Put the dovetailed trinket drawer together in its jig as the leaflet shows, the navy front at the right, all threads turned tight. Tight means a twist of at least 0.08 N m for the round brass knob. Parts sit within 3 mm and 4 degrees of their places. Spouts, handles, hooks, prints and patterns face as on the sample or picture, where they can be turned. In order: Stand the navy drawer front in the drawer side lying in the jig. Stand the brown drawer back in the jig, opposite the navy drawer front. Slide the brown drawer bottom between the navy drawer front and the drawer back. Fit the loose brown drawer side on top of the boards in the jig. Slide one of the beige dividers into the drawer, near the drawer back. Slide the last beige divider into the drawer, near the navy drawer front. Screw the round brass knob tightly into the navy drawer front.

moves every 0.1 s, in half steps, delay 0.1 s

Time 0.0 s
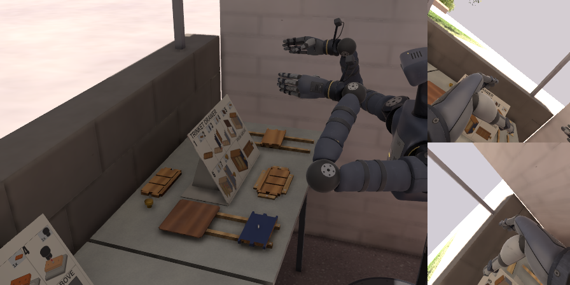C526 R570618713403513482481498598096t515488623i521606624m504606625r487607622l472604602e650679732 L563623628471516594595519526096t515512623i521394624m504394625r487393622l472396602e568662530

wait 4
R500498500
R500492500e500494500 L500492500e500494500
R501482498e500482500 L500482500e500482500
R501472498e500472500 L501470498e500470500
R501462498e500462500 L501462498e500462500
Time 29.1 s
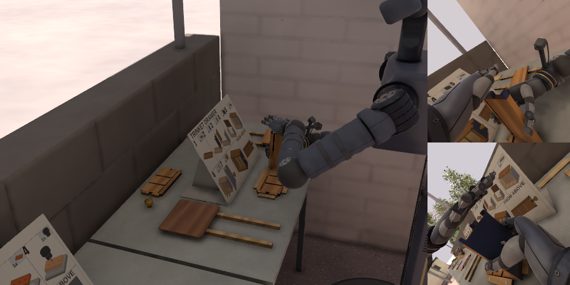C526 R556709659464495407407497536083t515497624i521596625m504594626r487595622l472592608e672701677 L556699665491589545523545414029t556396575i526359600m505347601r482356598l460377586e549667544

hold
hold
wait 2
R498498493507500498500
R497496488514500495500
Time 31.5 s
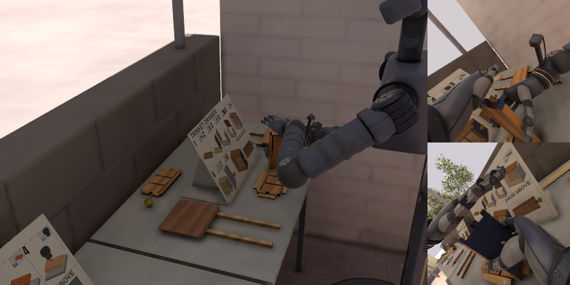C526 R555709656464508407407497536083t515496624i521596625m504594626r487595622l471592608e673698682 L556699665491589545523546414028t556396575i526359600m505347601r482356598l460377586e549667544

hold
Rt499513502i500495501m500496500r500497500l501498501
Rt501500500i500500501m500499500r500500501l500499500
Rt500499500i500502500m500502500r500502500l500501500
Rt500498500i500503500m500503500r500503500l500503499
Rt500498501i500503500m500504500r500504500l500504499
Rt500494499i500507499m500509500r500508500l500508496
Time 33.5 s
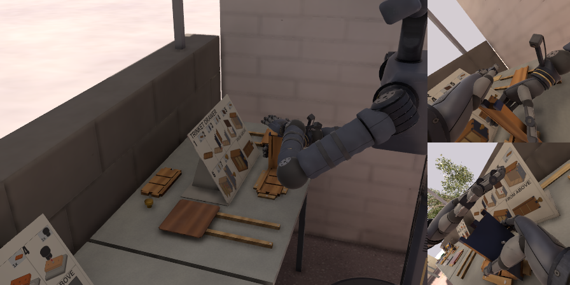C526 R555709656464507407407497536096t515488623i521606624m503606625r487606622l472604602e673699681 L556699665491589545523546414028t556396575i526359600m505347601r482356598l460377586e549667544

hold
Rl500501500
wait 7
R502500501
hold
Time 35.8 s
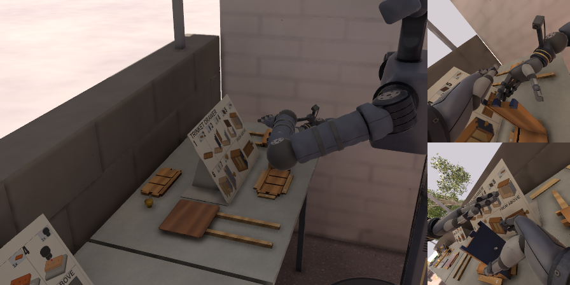C526 R561703670459513410409497541096t515488623i521606624m503606625r487606622l472603603e680694689 L552696663498595531518530406028t556396575i526359600m505347601r482356598l460377586e541653546

R526462545512516494500 L488488493488506496500
R513478522507508498500 L494494495492502497500
R504492508 L497498498
hold
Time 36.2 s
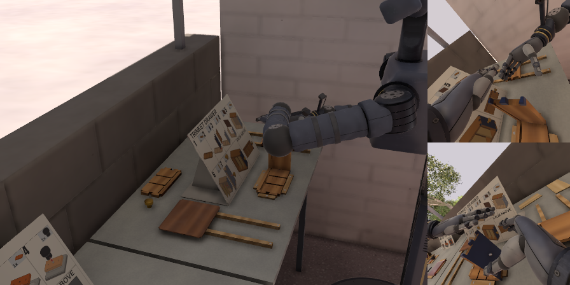C526 R566697678451522416413497550096t515488623i521606624m503606625r487606622l472603603e689685698 L550694661501597523515522404028t556396575i526359600m505347601r482356598l460377586e538643548

R500500500500500500500
R500498500
hold
hold
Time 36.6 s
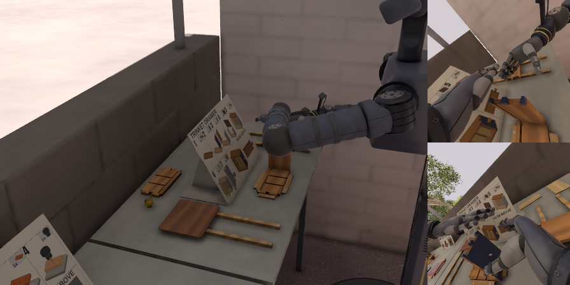C526 R566696678451522416413497550096t515488623i521606624m503606625r487606622l472603603e690684698 L550694661501597523515522404028t556396575i526359600m505347601r482356598l460377586e538642548

hold
hold
hold
hold
hold
hold
hold
hold
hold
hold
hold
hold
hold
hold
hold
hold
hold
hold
R500500500
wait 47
L485494476498486499500
L471488456498470496500
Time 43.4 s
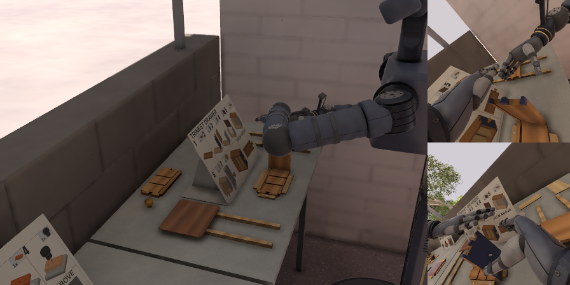C526 R566696678451522416413497550096t515488623i521606624m503606625r487606622l472603603e690684698 L550694661501597523515522404028t556396575i526359600m505347601r482356598l460377586e538643548

L465486446498466496500
L465488446498466496500
L464486448498464496500
L466488449498464496500
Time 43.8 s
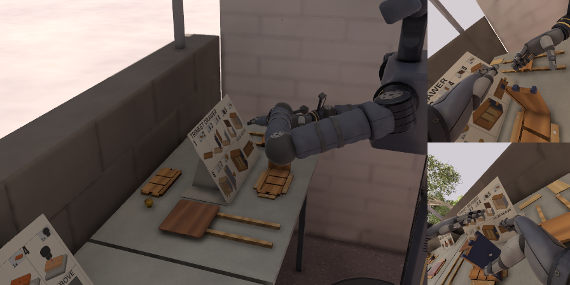C526 R566696678451522416413497549096t515488623i521606624m503606625r487606622l472603603e690684698 L542691649499598521541520411028t556396575i526359600m505347601r482356598l460377586e540645536

L467488448498466496500
L467486448498466496500e504490465
L466486449498466496500
L466486449496466495500
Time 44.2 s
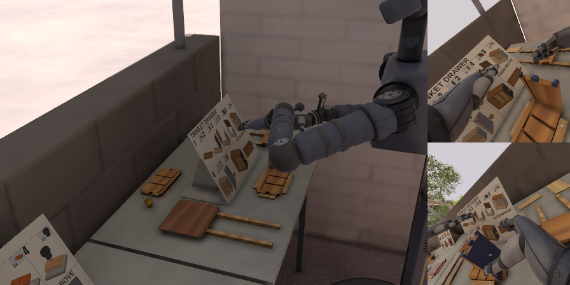C526 R566696678451522416413497550096t515488623i521606624m503606625r487606622l472603603e690684698 L535688639497598520562518424028t556396575i526359600m505347601r482356598l460377586e541645530

L466488449496466495500
L466488449498466496500
L467486448498466496500
L467486448496466495500e504486478
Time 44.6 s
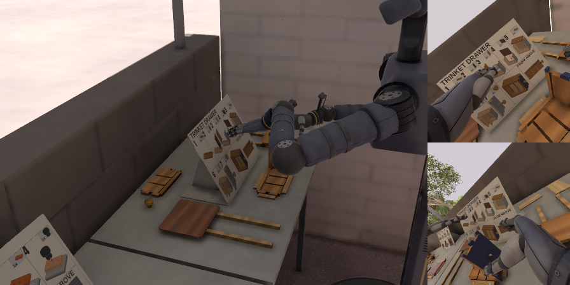C526 R566696678451522416413497549096t515488623i521606624m503606625r487606622l472603603e690684698 L527685627495598517581514442028t556396575i526359600m505347601r482356598l460377586e542644523

L466486449498466496500e503484482
L466488452498468496500
L478492466497476498500
L487494480498486499500
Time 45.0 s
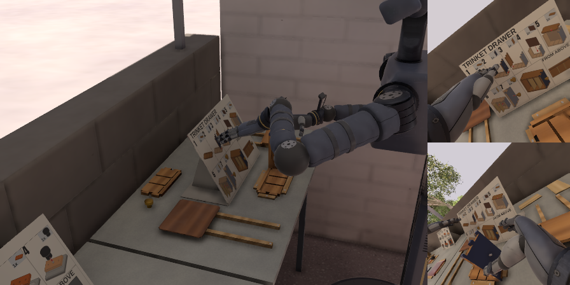C526 R566696678451522416413497550096t515488623i521606624m503606625r487606622l472603603e690684698 L519682615495599514594510467028t556396575i526359600m505347601r482356598l460377586e543641518

L495498494
L498500499
hold
hold
hold
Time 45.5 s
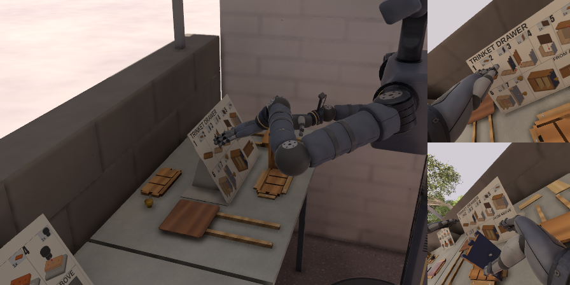C526 R566696678451522416413497550096t515488623i521606624m503606625r487606622l472603603e690684698 L518682613494599514595509471028t556396575i526359600m505347601r482356598l460377586e543641518

B500500497
B500500488
B499500476
L500500503 B499500464
R503500502500502500500 L502498504 B499500454
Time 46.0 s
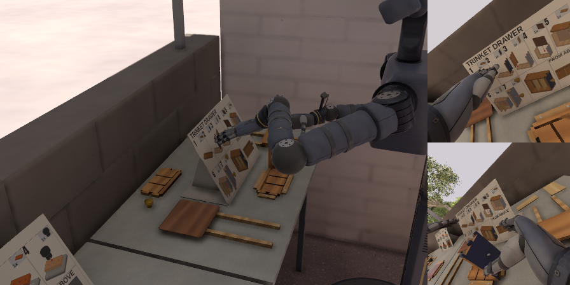C526 R569696681448522417415497553096t515488623i521606624m503606625r487606622l472603603e693684697 L519682618495599514594509467028t556396575i526359600m505347601r482356598l460377586e541641522

R503500502 B498500445
L500500503 B498500438
R502500501 L502500501 B498500432
R502500501 B498500427
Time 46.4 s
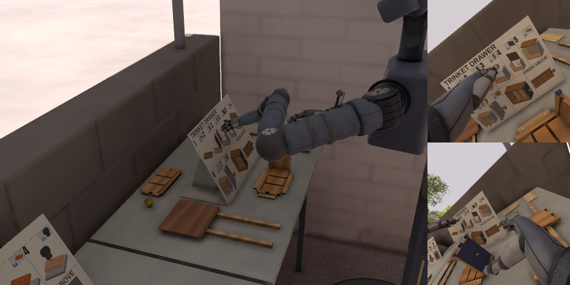C526 R588696696433522429427497568096t515488623i521606624m503606625r487606622l472603603e716684685 L527682644498599515586510450028t556396575i526359600m505347601r482356598l460377586e529641548

B498500424
B498500424
B497500425
B497500428
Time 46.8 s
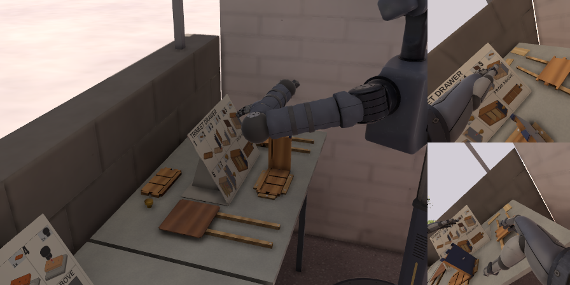C526 R612697707420522445443497582096t515488623i521606624m503606625r487606622l472603603e732684673 L540682669501599515574509434028t556396575i526359600m505347601r482356598l460377586e523641571

B498500433
B499500440
B498500447
B498500456
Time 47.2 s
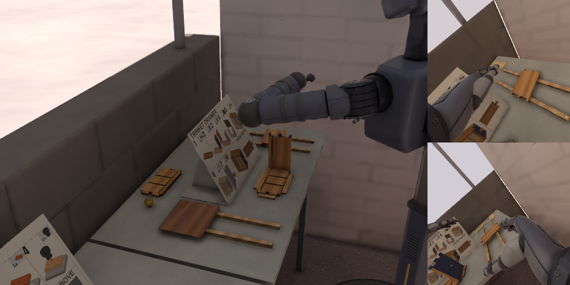C526 R637696713410522463461497592096t515488623i521606624m503606625r487606622l472603603e748684654 L560682690504599514559510420028t556396575i526359600m505347601r482356598l460377586e522641599

B499500467
R497498498 B500500478
L497500498 B500500490
hold
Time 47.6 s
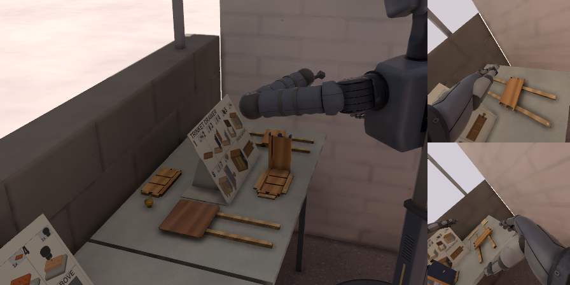C526 R651696714406522473471497596096t515488623i521606624m503606625r487606622l472603603e754684644 L571682700505599514550510414028t556396575i526359600m505347601r482356598l460377586e524641613

R497500500 L497500498
hold
hold
hold
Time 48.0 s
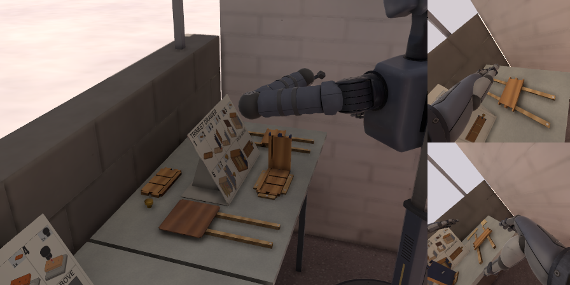C526 R650696714406522473472497596096t515488623i521606624m503606625r487606622l472603603e754684644 L571682700505599514549510414028t556396575i526359600m505347601r482356598l460377586e524641613

hold
hold
hold
Li500498497
Lt512509505i499502502m500503503
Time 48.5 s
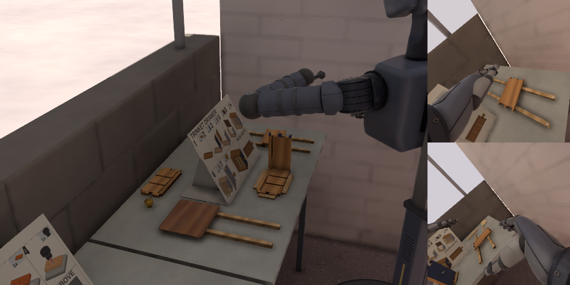C526 R651696714406522473471497596096t515488623i521606624m503606625r487606622l472603603e754684644 L571682700505599514549510414028t556396575i526359600m505347601r482356598l460377586e524641613

Lt523535522i497515513m499514513r501506506l501501502
Lt512565539i496526519m499526517r503516514l503503504
Lt476587545i496527517m499534517r504522517l507510510
Lt446583530i498519510m500532512r504524515l510516515
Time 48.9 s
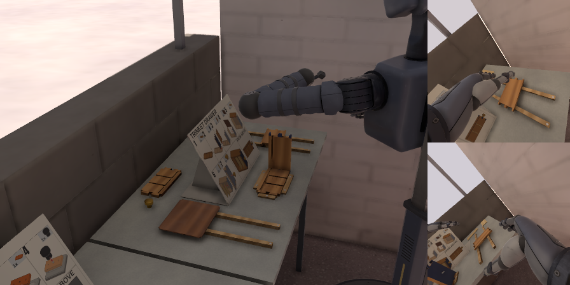C526 R651697714406522473471497596096t515488623i521606624m503606625r487606622l472603603e754684644 L571682700505599514549510414051t575440604i523381618m504366617r484366608l462379588e524641613

Lt451555511i499508503m500521506l508513511
Lt468528499m500511503r502516506l505509507
Lt487512497
Lt492505498
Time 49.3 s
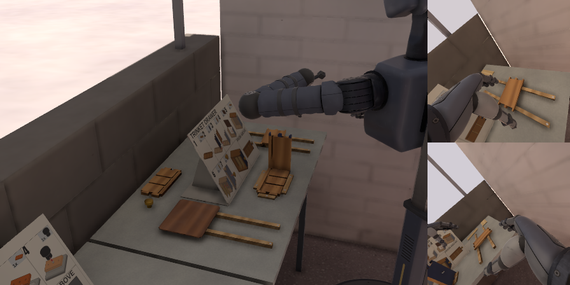C526 R651697714406522473472497596096t515488623i521606624m503606625r487606622l472603603e754684644 L571682700505599514549510414096t521509624i521395624m504393625r487390620l471395601e524641613

hold
hold
hold
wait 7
L487514518497488510500
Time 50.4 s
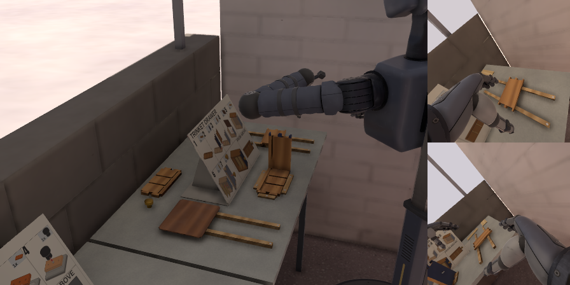C526 R651697714406522473472497596096t515488623i521606624m503606625r487606622l472603603e754684644 L571682700505599514549510414096t515512623i521394624m504394625r488393621l472396602e524641613

L474528535496476519500
L469534544496472522500
L469534544495472524500
L470532543495474524500
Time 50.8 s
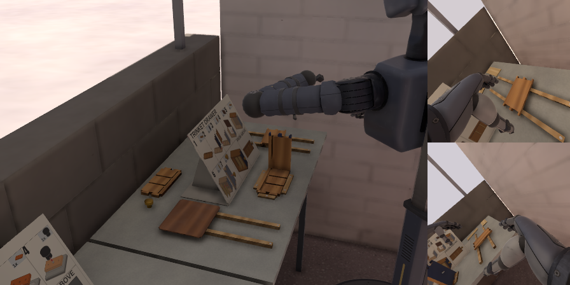C526 R651696714406522473472497596096t515488623i521606624m503606625r487606622l472603603e754684644 L566687706492599511560514421096t515512623i521394624m504394625r488393621l472396602e529643621

L470534540496474525500
L469534542496472525500e547508558
L469534544495472524500e551506558
L469534544495472524500
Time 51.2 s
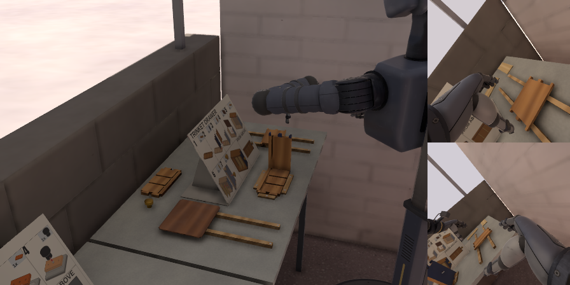C526 R651696714406522473472497596096t515488623i521606624m503606625r487606622l472603603e754684644 L558694715473596504572523434096t515512623i521394624m504394625r488393621l472396602e538646634

L469536542496472525500
L468534543498474523500
L469534542496474522500
L474530538496478519500
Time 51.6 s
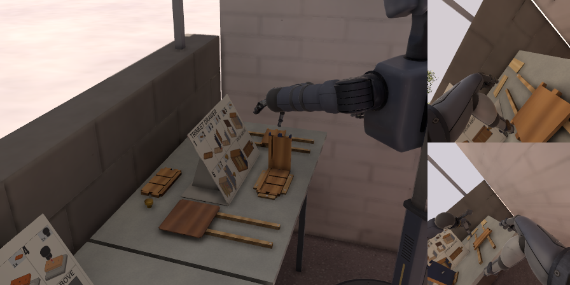C526 R651697714406522473472497596096t515488623i521606624m503606625r487606622l472603603e754684644 L550702725456590493579535450096t515512623i521394624m504394625r488393621l472396602e553649646

L478526533497482518500
L480522527498484516500
L484518521499488512500
L490512513500492507500
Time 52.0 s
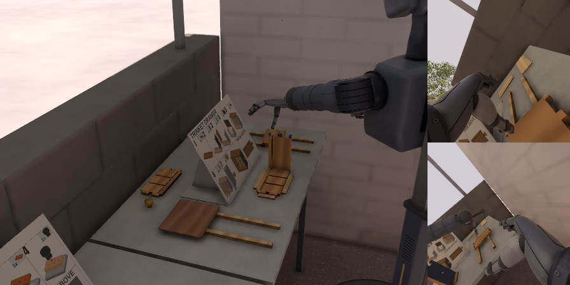C526 R651697714406522473472497596096t515488623i521606624m503606625r487606622l472603603e754684644 L545707732446582482581544461096t515512623i521394624m504394625r488393621l472396602e573652656

hold
hold
hold
hold
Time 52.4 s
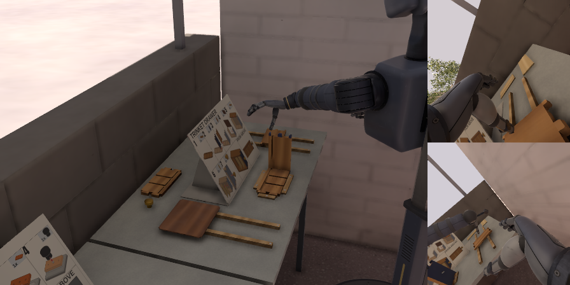C526 R651697714406522473472497596096t515488623i521606624m503606625r487606622l472603603e754684644 L543709733444581480581547464096t515512623i521394624m504394625r488393621l472396602e582653658

hold
hold
L500500500
hold
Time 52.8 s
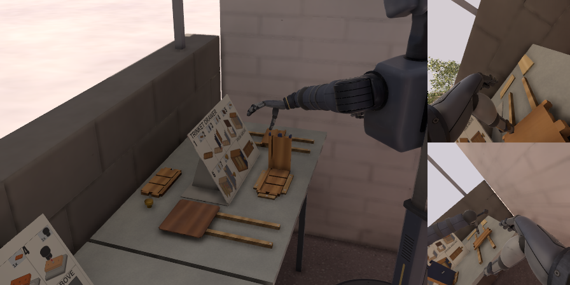C526 R651697714406522473472497596096t515488623i521606624m503606625r487606622l472603603e754684644 L543709733444581480581547464096t515512623i521394624m504394625r488393621l472396602e582653658

hold
hold
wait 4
L509504494505500486500
L520508490512500474500
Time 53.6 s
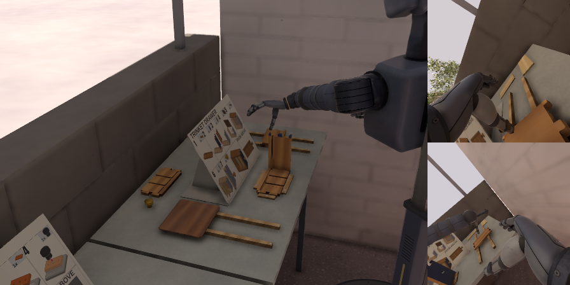C526 R651697714406522473472497596096t515488623i521606624m503606625r487606622l472603603e754684644 L545710733448583481583544465096t515512623i521394624m504394625r488393621l472396602e579653657

L520508487514502471500
L521510488513502470500e439496474
L521510488513502470500
L523508490513502470500
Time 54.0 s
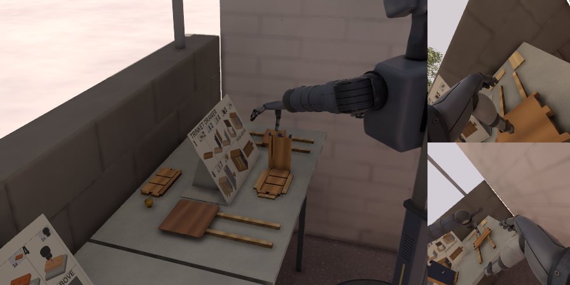C526 R650696714406522473471497596096t515488623i521606624m503606625r487606622l472603603e754684644 L549712731465593490590530467096t515512623i521394624m504394625r488393621l472396602e567653653

L524510488514502468500
L521510488514502468500
L520512487513502470500
L521510488512502471500
